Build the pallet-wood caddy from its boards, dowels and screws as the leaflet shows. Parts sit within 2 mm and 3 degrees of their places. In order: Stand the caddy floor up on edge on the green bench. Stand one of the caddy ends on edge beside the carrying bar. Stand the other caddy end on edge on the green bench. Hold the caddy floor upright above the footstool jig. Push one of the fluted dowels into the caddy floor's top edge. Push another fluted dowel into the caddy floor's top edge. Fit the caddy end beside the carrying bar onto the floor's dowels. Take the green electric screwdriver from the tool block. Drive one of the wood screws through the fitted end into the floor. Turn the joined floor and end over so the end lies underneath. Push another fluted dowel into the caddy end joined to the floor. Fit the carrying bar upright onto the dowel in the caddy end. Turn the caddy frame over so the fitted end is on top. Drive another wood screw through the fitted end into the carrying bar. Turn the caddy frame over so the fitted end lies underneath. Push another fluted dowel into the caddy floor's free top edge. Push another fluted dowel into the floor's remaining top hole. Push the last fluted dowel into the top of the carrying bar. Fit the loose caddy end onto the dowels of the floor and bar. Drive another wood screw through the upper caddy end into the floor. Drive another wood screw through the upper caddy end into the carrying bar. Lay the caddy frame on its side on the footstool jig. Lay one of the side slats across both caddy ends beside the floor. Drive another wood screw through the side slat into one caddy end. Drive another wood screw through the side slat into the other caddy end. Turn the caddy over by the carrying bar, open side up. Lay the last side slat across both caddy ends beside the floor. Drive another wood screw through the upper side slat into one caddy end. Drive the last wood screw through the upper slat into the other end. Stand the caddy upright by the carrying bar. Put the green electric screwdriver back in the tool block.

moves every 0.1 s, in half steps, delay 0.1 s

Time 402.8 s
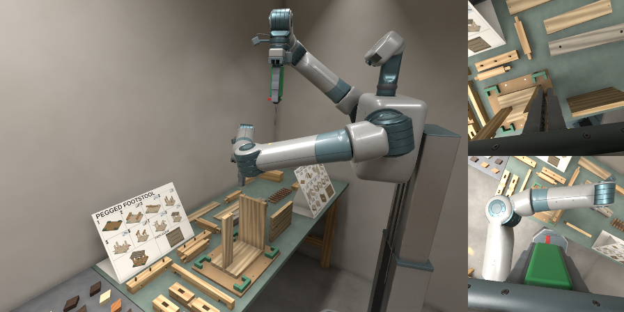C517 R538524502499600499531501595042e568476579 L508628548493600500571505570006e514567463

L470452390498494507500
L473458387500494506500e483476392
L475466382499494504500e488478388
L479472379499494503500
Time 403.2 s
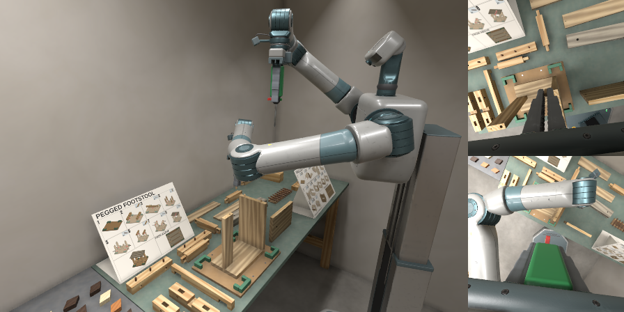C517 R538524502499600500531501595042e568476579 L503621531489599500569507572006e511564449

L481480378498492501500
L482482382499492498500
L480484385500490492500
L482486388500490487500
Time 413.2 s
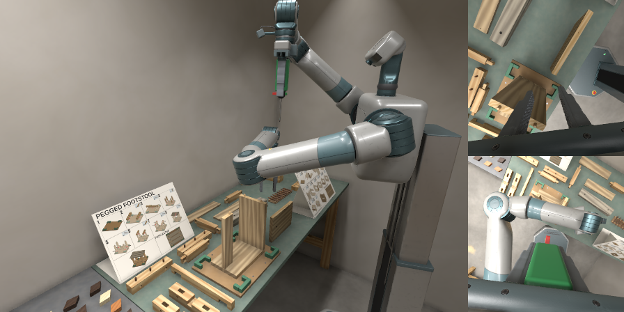C517 R541518497499600500531501595042e570473574 L543633540500600499600500493050e515572461

L575544573502544499500
L573546571500544500500
L573548571500542500500
L573550571500542500500
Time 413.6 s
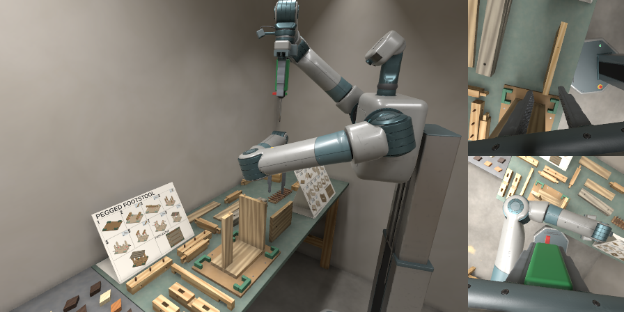C517 R541518497499600500531501595042e570473574 L554640551501600499596499470050e519575472

L573552571502542499500
L570556568502540499500
L563558562503538501500
L550564547503528501500
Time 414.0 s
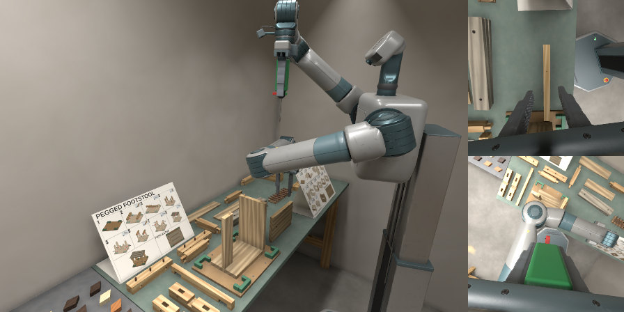C517 R541518497499600500531501595042e569473574 L566649564501600499585499448050e526579487

L535564531503520501500
L517556515502510499500
L508542506
L503522501
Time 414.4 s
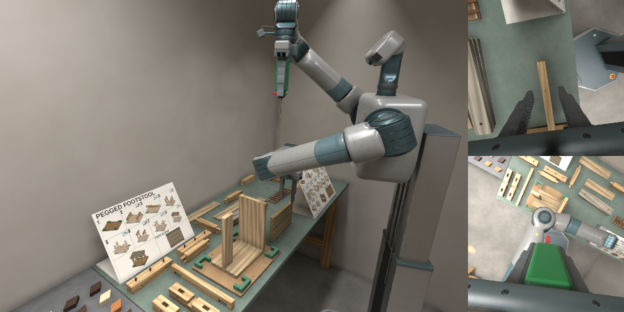C517 R541518498499600499531501595042e569473574 L571661569501600499579499438050e534585494

hold
hold
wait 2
L501500497
L501500496
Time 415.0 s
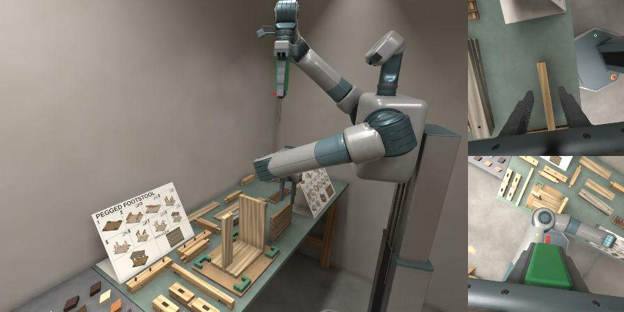C517 R541518497499600500531501595042e569473574 L571662570501600500579499438050e534586494

L500502494
hold
hold
hold
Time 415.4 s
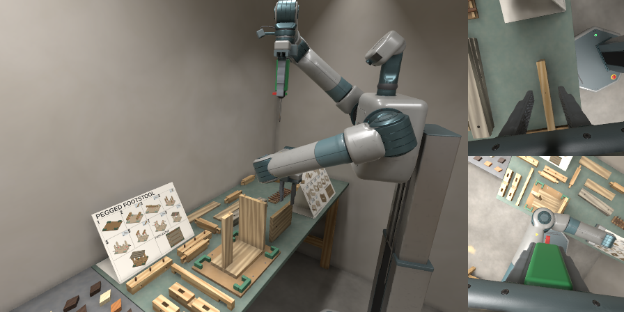C517 R541518497499600500531501595042e569473574 L571663569501600500579499438050e534586493

L501506497
L501518497
L499542498501500502500
L500560500
L500576500501498502500
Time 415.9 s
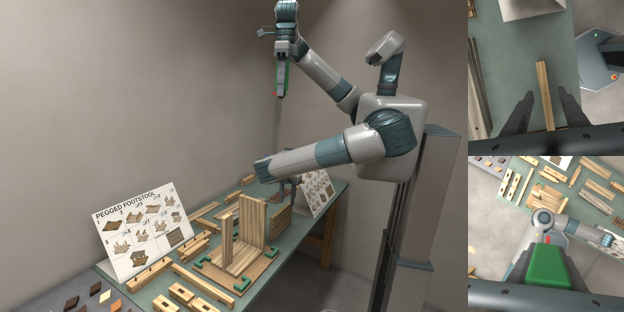C517 R541518497499600500531501595042e569473574 L571667569500600500579500438050e535589493

L502582499
L502582499
L502578499e523532501
L502566499
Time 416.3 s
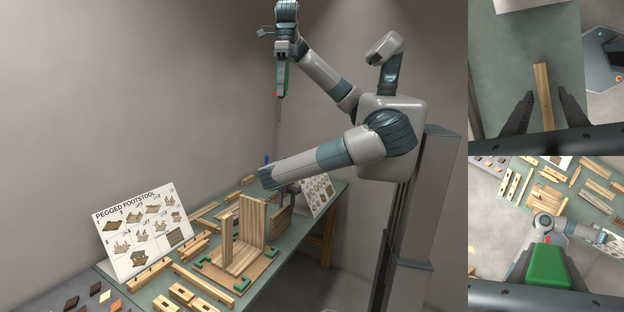C517 R541518497499600500531501595042e569473574 L571682569500600500579500439050e540596493

L502550499
L502532499
L501518497
hold
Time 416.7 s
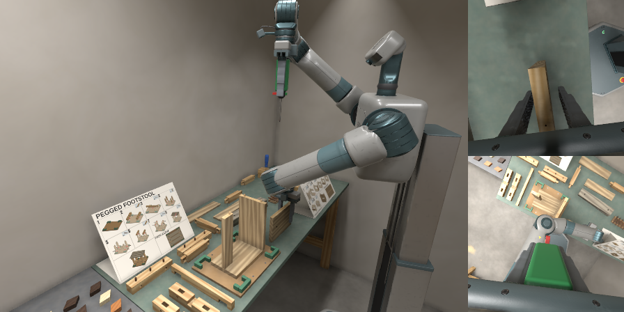C517 R541518497499600500531501595042e569473574 L571690569500600500579500439050e542599493

L501502497
hold
L502498499500500500460
L502498499500500500460
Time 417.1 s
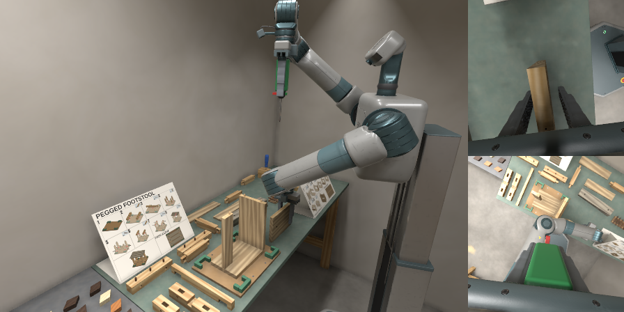C517 R541518497499600500531501595042e569473574 L571691569500600500579500439049e542600493

L502498499500500500465
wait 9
L502496499
hold
hold
L504490499
L504480499
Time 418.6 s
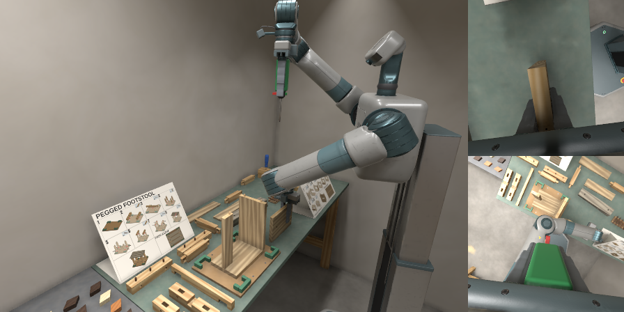C517 R541518497499600500531501595042e569473574 L571691569500600500579500439018e542600493

L502460499
L500442500
L498420501501502504500
L494410502502502506500
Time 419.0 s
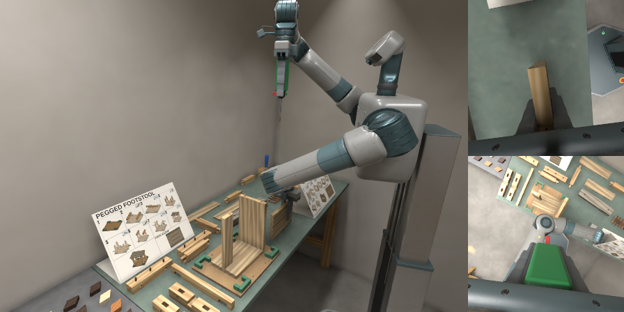C517 R541518497499600499531501595042e569473574 L571684569500600501579500439018e539596493

L483408507508504512500
L469414514512504519500
L456420520519506528500
L449422524523508533500e468446499
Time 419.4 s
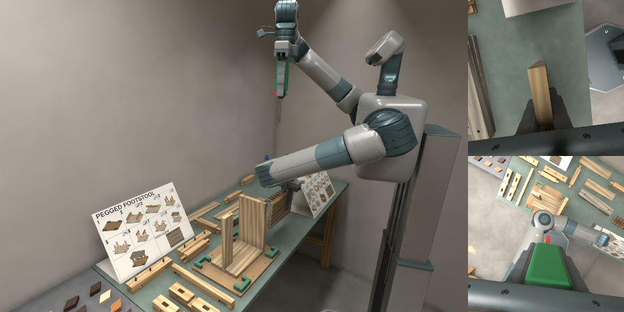C517 R541518497499600499531501595042e569473574 L568671571494600505578508438018e535590492

L447422525525508534500e467444496
L445420524526508536500
L445416524526508536500
L445412519528508535500
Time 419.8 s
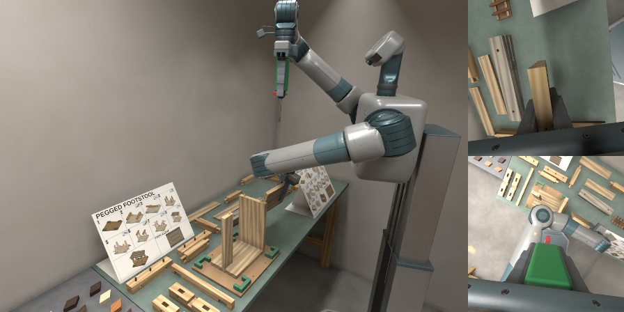C517 R541518497499600499531501595042e570473574 L557656576473594522570535437018e528578491

L444406515529508533500
L446402509529508533500
L447398498530506530500
L447396485530504530500
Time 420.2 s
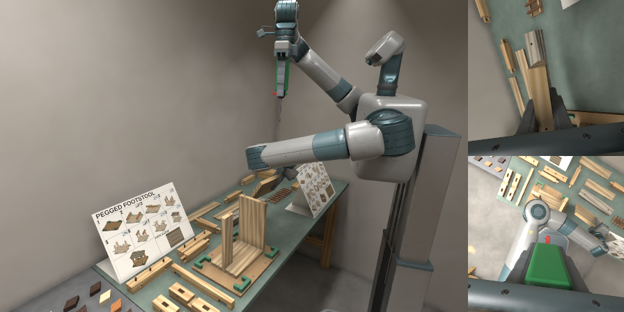C517 R541518497499600499531501595042e570473574 L548642578458583537559556441018e524573488

L450396468531500526500
L450400449531498524500e461462428
L453412429527494521500e462470418
L453428412526492521500e465482408
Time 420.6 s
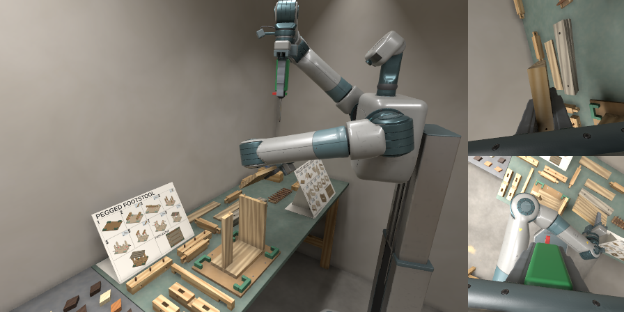C517 R541518497499600499531501595042e570473574 L538623572445565553547576455018e516564475

R504496499 L454446399526492521500e472498398
L451462392524492524500e478510390
L446476389525490526500e482516384
L444486388524490528500e490522382
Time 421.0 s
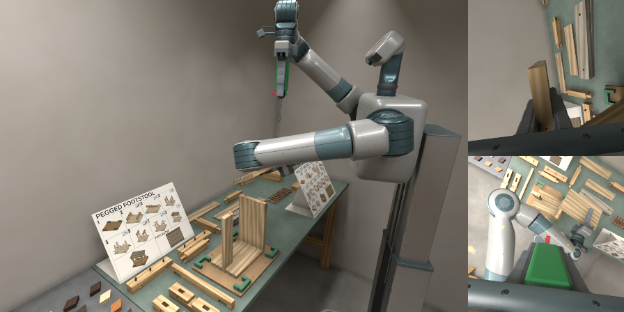C517 R541518497499600499531501595042e570473574 L529614555436548559538588470018e512565456

L442494388525492532500e497526377
L442498390525492534500e509546363
L441502393525492534500e523562348
L442506397523494535500e541572338
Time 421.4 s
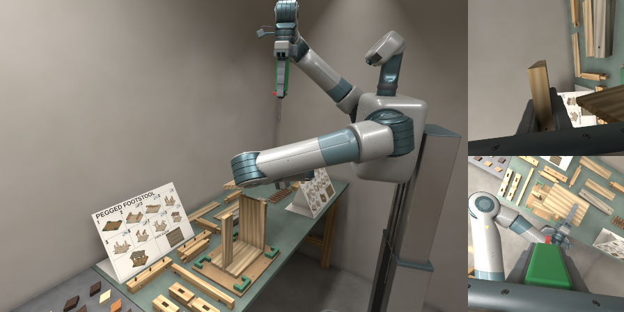C517 R541518497499600500531501595042e570473574 L518613535426526562522597485018e513573433

L448514407521496533500e545560358
L456524421518496530500e540544395
L473536448513498521500
L488546474506498513500e527540466
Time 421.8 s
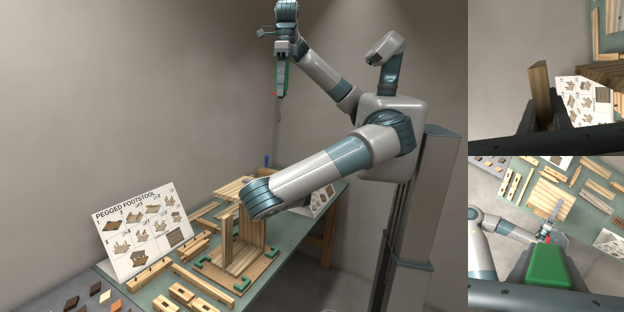C517 R541518497499600500531501595042e570473574 L509617519421504561504600498018e520582413

L498544492e525542480
L502534499e522536485
L502518499
hold
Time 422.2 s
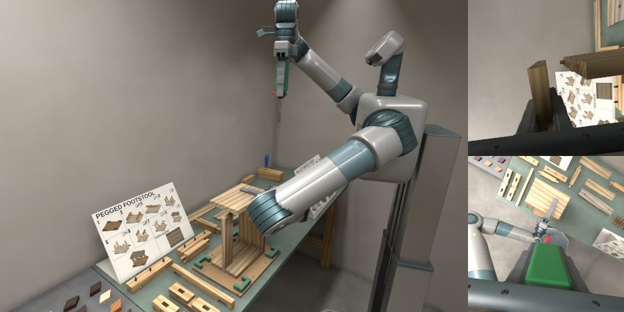C517 R541518497499600500531501595042e570473574 L508624517421500561500600500018e524588410

L504500501
hold
hold
hold
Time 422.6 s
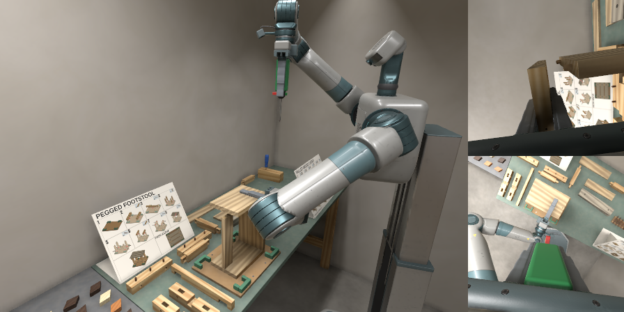C517 R541518497499600500531500595042e570473574 L508625517421500561500600500018e525589409

hold
L503496503
hold
L503496503
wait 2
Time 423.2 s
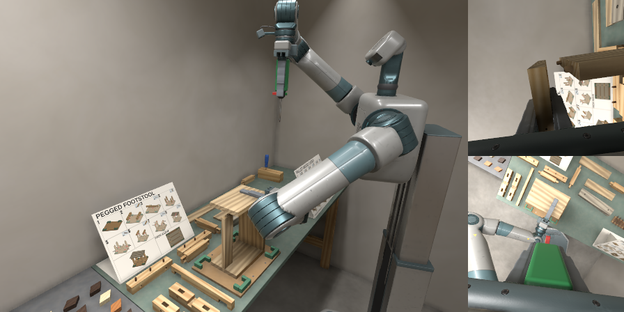C517 R541518497499600500531501595042e569473574 L508625517421500561500600500018e525589410

L505500503
L505506503
L504514501501502502500
L503520501
L502520499
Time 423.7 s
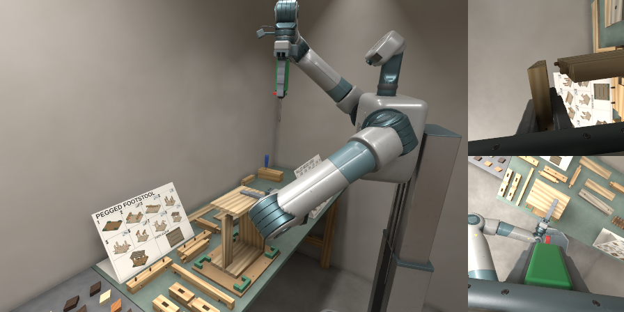C517 R541518497499600500531501595042e570473574 L508627518421500561500600500018e525590410

L503518501
L504514501
L504512501
L503510501
